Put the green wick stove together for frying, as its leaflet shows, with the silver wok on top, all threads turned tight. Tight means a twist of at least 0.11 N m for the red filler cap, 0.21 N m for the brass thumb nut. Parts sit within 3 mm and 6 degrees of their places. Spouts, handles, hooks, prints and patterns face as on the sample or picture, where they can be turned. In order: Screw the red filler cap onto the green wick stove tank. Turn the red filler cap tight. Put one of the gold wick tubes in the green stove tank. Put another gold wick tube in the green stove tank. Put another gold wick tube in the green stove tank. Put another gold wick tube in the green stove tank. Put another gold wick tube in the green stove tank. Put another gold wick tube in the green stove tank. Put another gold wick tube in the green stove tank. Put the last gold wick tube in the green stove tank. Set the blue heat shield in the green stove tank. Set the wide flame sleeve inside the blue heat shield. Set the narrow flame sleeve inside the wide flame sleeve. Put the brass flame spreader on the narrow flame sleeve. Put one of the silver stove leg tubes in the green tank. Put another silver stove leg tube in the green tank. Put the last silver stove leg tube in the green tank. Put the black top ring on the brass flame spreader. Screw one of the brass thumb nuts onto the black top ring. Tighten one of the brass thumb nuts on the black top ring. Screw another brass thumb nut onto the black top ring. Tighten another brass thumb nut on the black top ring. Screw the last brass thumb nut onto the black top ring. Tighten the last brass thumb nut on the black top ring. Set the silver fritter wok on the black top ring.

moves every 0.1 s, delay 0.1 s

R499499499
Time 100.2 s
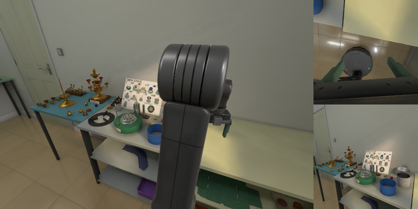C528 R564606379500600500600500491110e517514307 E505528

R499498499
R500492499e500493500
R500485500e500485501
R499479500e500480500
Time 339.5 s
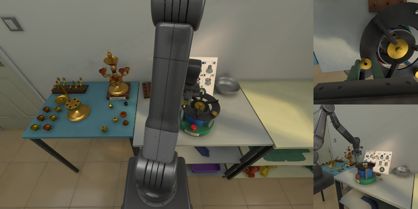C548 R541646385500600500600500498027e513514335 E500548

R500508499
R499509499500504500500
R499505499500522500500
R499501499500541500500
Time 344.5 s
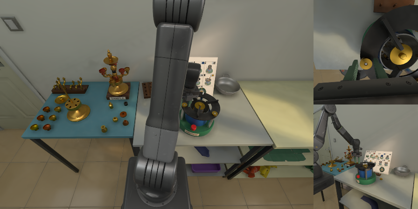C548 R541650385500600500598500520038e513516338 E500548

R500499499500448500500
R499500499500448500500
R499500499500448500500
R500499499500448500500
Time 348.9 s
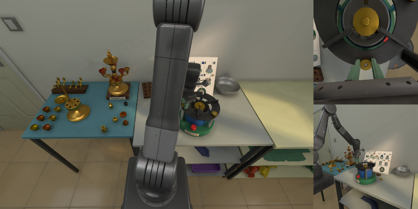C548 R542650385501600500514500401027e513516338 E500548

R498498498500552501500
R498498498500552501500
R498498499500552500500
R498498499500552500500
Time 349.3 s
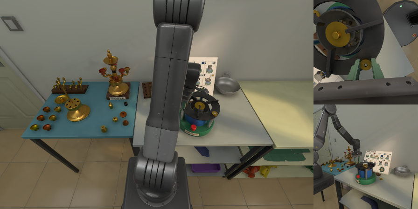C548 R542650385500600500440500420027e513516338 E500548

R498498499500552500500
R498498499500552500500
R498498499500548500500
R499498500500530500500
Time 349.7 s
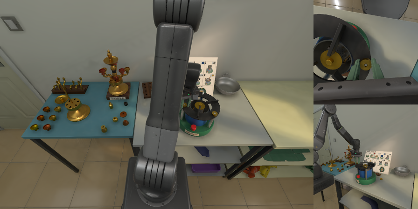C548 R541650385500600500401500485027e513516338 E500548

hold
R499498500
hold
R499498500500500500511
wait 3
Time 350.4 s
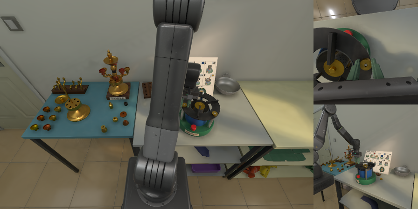C548 R541650385500600499400500503027e513516338 E500548

hold
hold
R500499499500496500500
R500499499500478500500
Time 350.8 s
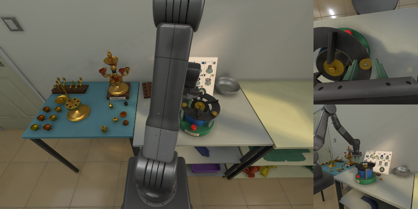C548 R541650385500600499400500503038e513516338 E500548

R499500499500459500500
R499500499500450500500
R500499499500448500500
R500499499500448500500
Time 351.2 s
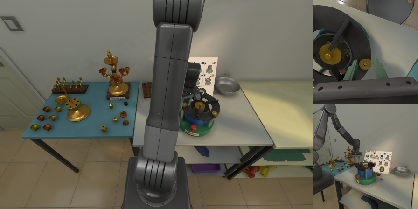C548 R541650385500600499412500453038e513516338 E500548

R499500499500448500500
R499500499500448501500
R500499499500448501500
R500499499500448500500
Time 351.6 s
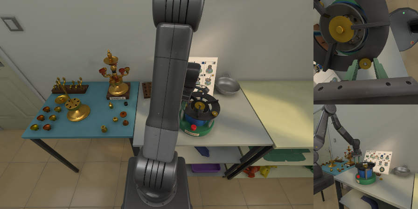C548 R541650385500600500471500404038e513516338 E500548

R500499499500448500500
R499499499500448500500
R500499499500449500500
R500500499500449500500
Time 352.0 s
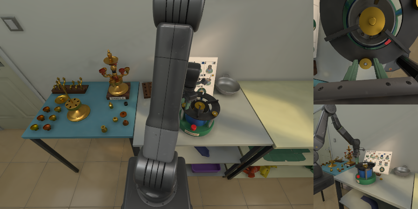C548 R541650385500600500548500412038e513516338 E500548

R500500499500448500500
R499499499500448500500
R499499499500448500500
R499500499500448500500
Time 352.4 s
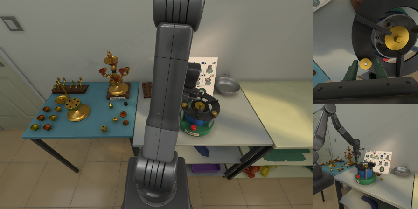C548 R541650385500600500596500471038e513516338 E500548

R500500499500448500500
R500499499500448500500
R500499499500448500500
R499499499500448500500
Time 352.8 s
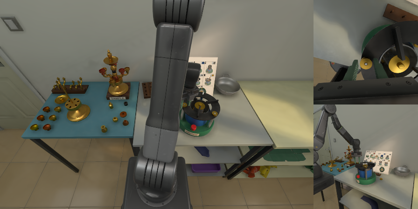C548 R541650385500600500588500547038e513516338 E500548

R499499499500449500500
R500499499500449500500
R500500499500448500500
R500500499500448500500
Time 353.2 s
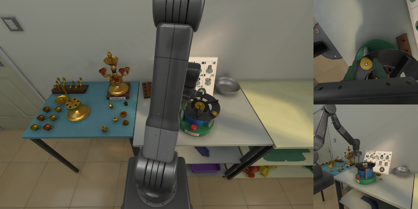C548 R541649385500600500529500596038e513516338 E500548

R499499499500448500500
R499499499500448500500
R500500499500452500500
R500500499500470500500
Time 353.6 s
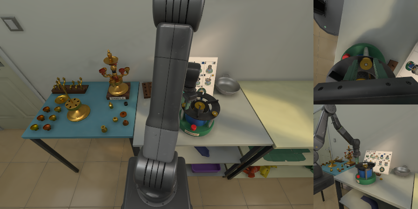C548 R541650385500600500453500588038e513516338 E500548

hold
hold
R499499499500500500496
hold
hold
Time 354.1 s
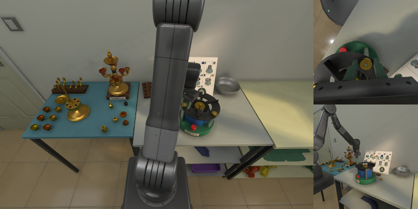C548 R541650385500600499431501572038e513516338 E500548

hold
hold
R500499499501500500496
hold
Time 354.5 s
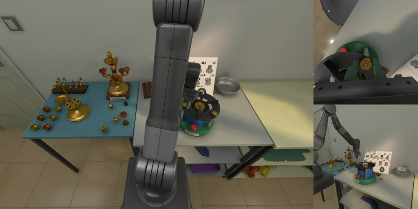C548 R541650385500600500431500572030e513516338 E500548

R500500499500500500496
hold
R500500499500500500496
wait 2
R500500499500504500500
R500500499500522500500
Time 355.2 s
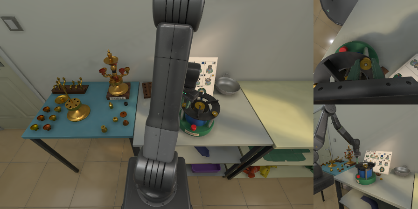C548 R541649385500600500431500572027e513516338 E500548

R500500499500541500500
R500500499500550500500
R500500499500552500500
R500500499500552500500
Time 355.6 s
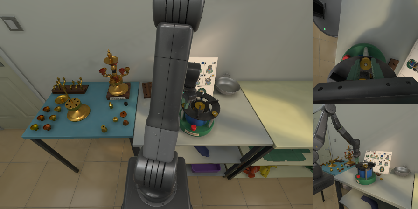C548 R541649385500600500476500597027e513516338 E500548

R500500498500552500500
R500500498500552500500
R500500498500552500500
R500500498500552500500
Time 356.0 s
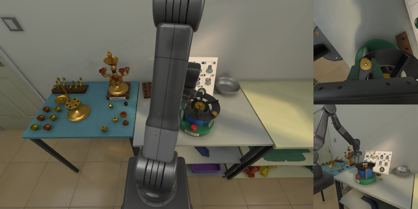C548 R541650385500600500552500586027e513516338 E500548

R500500497500552500500
R500500497500552500500
R500500497500552500500
R499500497500552500500
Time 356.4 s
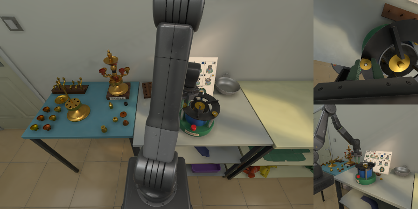C548 R541650385500600500597500524027e513516338 E500548

R499499497500552500500
R499499497500552500500
R499499497500552500500
R499499497500552500500
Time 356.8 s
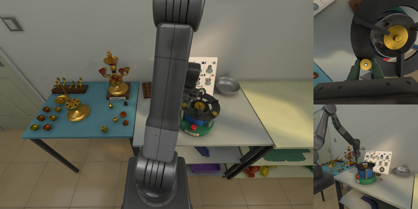C548 R541650385500600501586500448027e513516338 E500548

R498499497500551501500
R498499497500551501500
R498499498500552501500
R498499498500552501500
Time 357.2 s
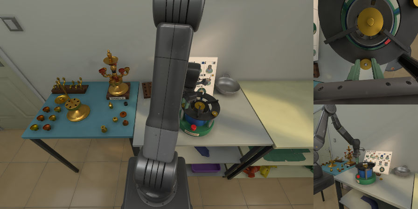C548 R542650385500600500525500403027e513516338 E500548

R498499498500552500500
R498499498500552500500
R498499499500552501500
R498499499500552501500
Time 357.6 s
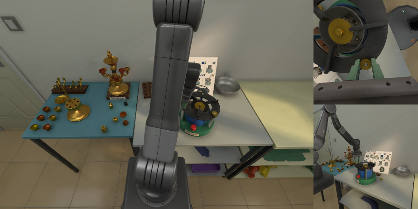C548 R542650385501600500449500414027e513516338 E500548

R498499499500552500500
R498499499500552500500
R498499499500548500500
R499499499500530500500
